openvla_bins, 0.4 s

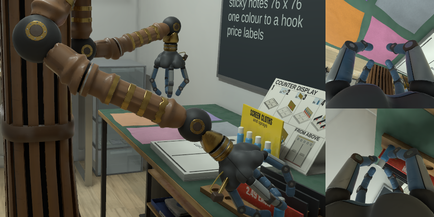R 284 225 1103, 74 66 13, 4 -23 97, 38, tips 0 -22 179, 45 0 179, 0 35 179, -32 0 179. L 25 -73 1958, -4 97 23, 99 2 10, 60, tips 0 40 179, 40 0 179, 0 -40 179, -40 0 179. Base. Camera 548, 4 -97 -23

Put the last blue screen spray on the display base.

128 130 129 128 128 128 47 128 130 128 128 128 128 128 127 128 128 128 128 128 128 128 128 128 128 79 128 128 128 128 128 128 128 128 128 128 128 128 128 128 128
